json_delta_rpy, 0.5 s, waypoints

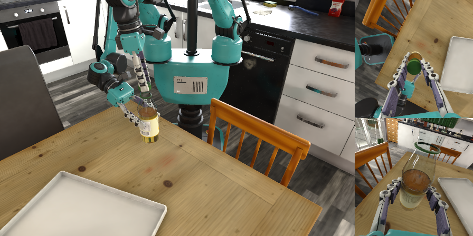R 615 -127 143, 47 78 -42, 86 -52 0, 62. L 615 -126 287, -1 16 -99, 100 6 0, 38. Camera 1331 40 665, -81 -7 -58, -8 100 -1

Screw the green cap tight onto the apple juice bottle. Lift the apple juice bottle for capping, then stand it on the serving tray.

{"right": {"position": {"x": -0.3, "y": 0.0, "z": 1.0}, "rotation": {"roll": 0.1, "pitch": -0.1, "yaw": 0.0}, "grip": 0.48}, "left": {"position": {"x": 0.3, "y": -0.4, "z": -19.8}, "rotation": {"roll": 0.0, "pitch": 0.1, "yaw": -8.1}, "grip": 0.24}}
